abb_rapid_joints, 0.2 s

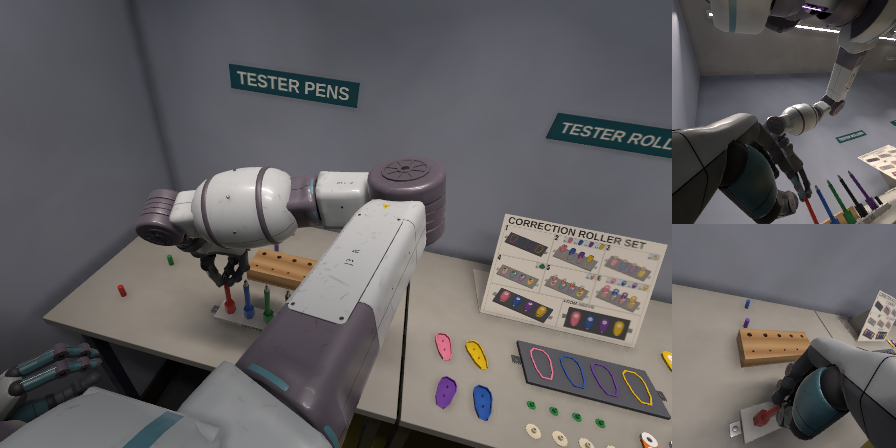R joints 118 19 -106 119 69 -99 142, 572 47 983, -7 8 -99, 74 -66 -11, 0, tips 18 47 152, 34 66 154, 9 69 154. L joints -36 9 16 137 147 -50 -123, 293 177 966, 78 -57 -26, -21 15 -96, 30, tips 22 -33 154, 30 -83 155, 6 -84 154. Torso joints 487. Base. Camera 74 -304 1598, 79 13 -60, 23 -97 8
T_ROB_R: MoveAbsJ [118.1,19.3,-106.2,118.8,68.6,-98.7,142.3], vmax, fine, tool0;
T_ROB_R: g_MoveTo 0.2;
T_ROB_R: Set_thumb [17.6,46.8,152.1];
T_ROB_R: Set_index [33.8,65.9,154.3];
T_ROB_R: Set_middle [8.7,68.9,154.3];
T_ROB_L: MoveAbsJ [-35.5,9.1,15.9,137.2,146.7,-49.6,-123.0], vmax, fine, tool0;
T_ROB_L: g_MoveTo 29.6;
T_ROB_L: Set_thumb [21.6,-33.2,153.7];
T_ROB_L: Set_index [29.6,-82.9,154.5];
T_ROB_L: Set_middle [6.0,-83.5,154.4];
Set_torso [487.1];
Set_base [0.0,0.0,0.0];

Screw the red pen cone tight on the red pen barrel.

T_ROB_R: MoveAbsJ [117.8,18.6,-106.0,118.2,69.7,-99.9,143.9], vmax, fine, tool0;
T_ROB_R: g_MoveTo 0.0;
T_ROB_R: Set_thumb [23.2,60.0,148.0];
T_ROB_R: Set_index [32.0,59.7,151.8];
T_ROB_R: Set_middle [8.7,61.3,150.5];
T_ROB_L: MoveAbsJ [-35.5,9.1,15.9,137.2,146.8,-49.6,-123.0], vmax, fine, tool0;
T_ROB_L: g_MoveTo 29.8;
T_ROB_L: Set_thumb [21.8,-33.2,153.7];
T_ROB_L: Set_index [29.6,-83.2,154.2];
T_ROB_L: Set_middle [5.6,-83.5,154.4];
Set_base [0.0,-0.1,0.0];
